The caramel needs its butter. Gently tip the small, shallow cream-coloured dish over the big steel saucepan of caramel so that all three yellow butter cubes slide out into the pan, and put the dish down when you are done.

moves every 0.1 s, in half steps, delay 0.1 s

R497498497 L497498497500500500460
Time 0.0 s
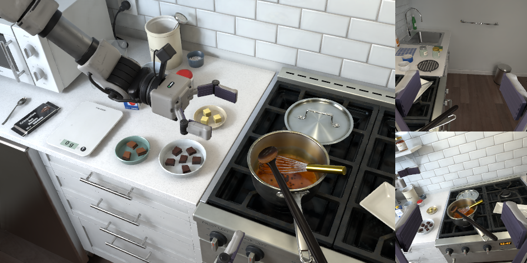C546 R516639329537507593590521462096e452572265 L501643400588507453453497412096e397584424

L497504503501498501460
L498512513501498501460
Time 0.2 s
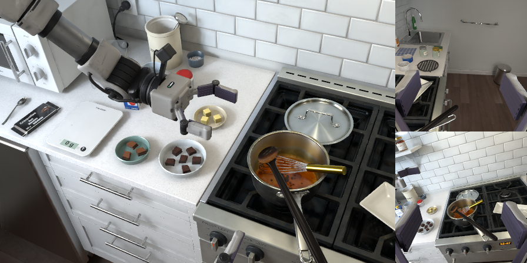C546 R516639329537507593590521462096e451571265 L501643400588507453453496412092e397584424

L498528532504494504460
L498546557507492507460
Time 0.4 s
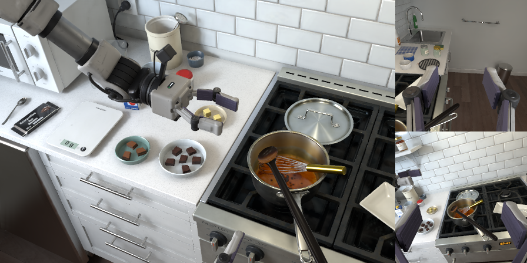C546 R516639329537507593590521462096e451571265 L501646403589509455455497411044e397586426

L496562578508488509471
L495576593508486512500
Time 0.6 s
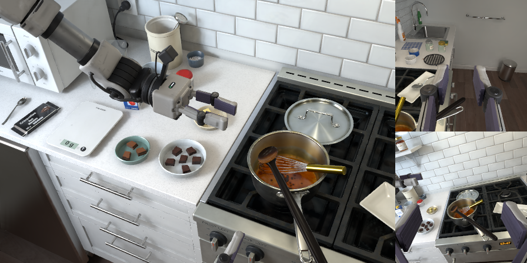C546 R516639329537507593590521462096e451571265 L501650408589512457457498410021e396588429

L493584600510484513500
L491586602511484514500
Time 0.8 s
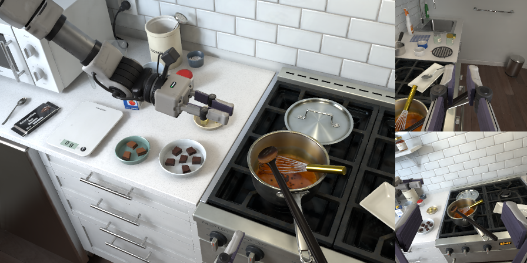C546 R516639329537507593590521462096e451571265 L501658418591516461461498408015e394594436

L492584599511484514500
L490584597511484514500
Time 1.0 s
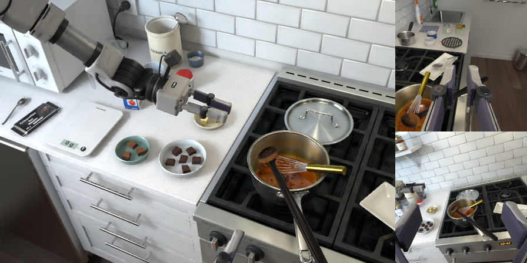C546 R516639329537507593590521462096e451571265 L500667428592521466466500406015e392601441

L489586599512484513500
L487588600512482513500
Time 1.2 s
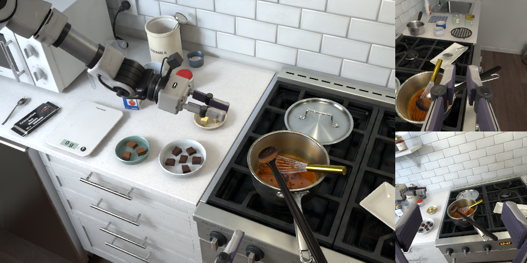C546 R516639329537507593590521462096e451571264 L499677440592527473471502404015e391609447

L487588600511482514500
L486588599511482514500
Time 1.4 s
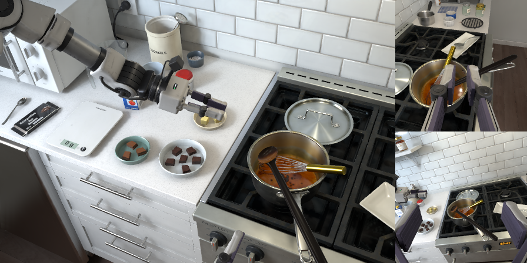C546 R516639329537507593590521462096e451571264 L498686451592532479477505403015e391615450

L484586597511484514500
L482588597512484513500
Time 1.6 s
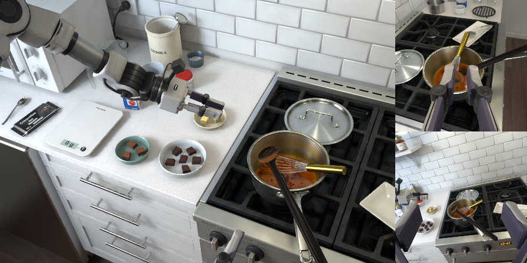C546 R516639329537507593590521462096e451571264 L496695460592537485481507402015e393619452

L480588596512484513500
L479590594511482514500
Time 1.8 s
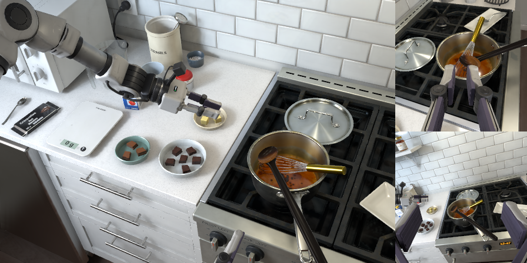C546 R516639329537507593590521462096e451571264 L495702468591540489484509402015e394622453

L480590593512482516500
L480592590512482516500
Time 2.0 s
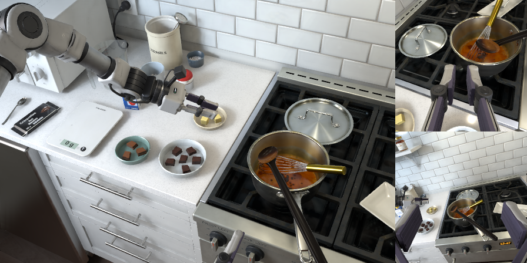C546 R516639329537507593590521462096e451571264 L493711477590544495489511401015e397627454

L479594589514482515500
L479596586514480515500
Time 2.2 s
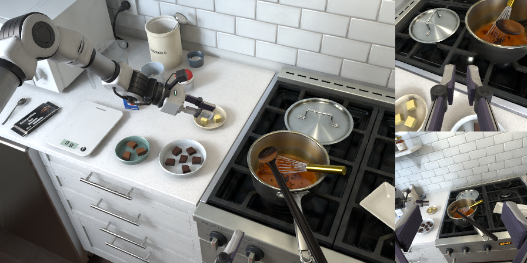C546 R516639329537507593590521462096e451571264 L491720486587549502493515401015e401632454

L481596579514480515500
L484594570514480515500
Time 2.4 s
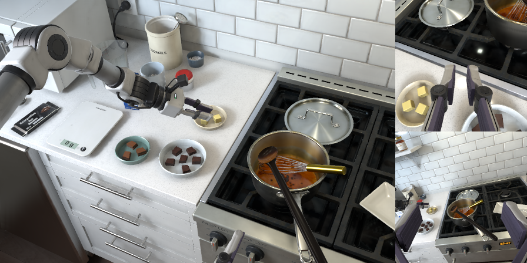C546 R516639329537507592590521462096e451571264 L489730495584553509498519402015e406639454

L489582552512482513500
L493570537511484512500
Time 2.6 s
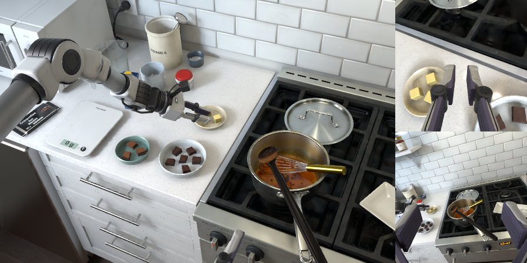C546 R516639329537507592590521462096e451571264 L487742503580557517504523403015e413650452

L498550521507490507500
L501534510504494504500
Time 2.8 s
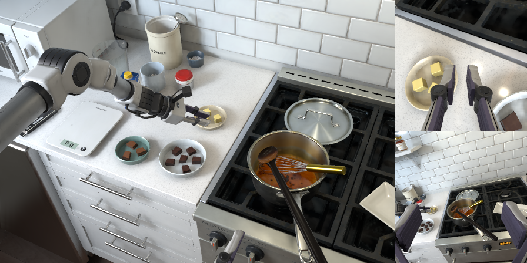C546 R516639329537507592590521462096e451571264 L487746505578559521506526404015e414653451

L501516501
hold
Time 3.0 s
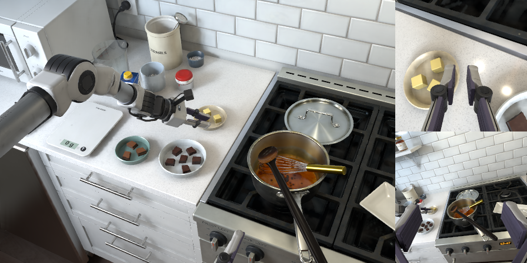C546 R516639329537507593590521462096e451571264 L487750506577559522507526404015e416657450

hold
hold
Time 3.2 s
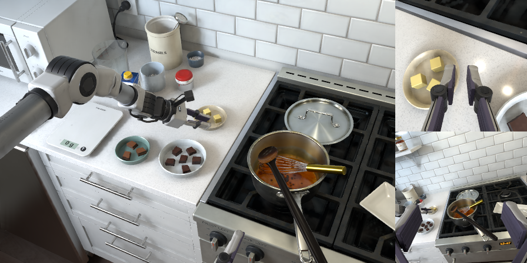C546 R516639329537507593590521462096e451571264 L487750507577559523508526404015e417658450

hold
hold
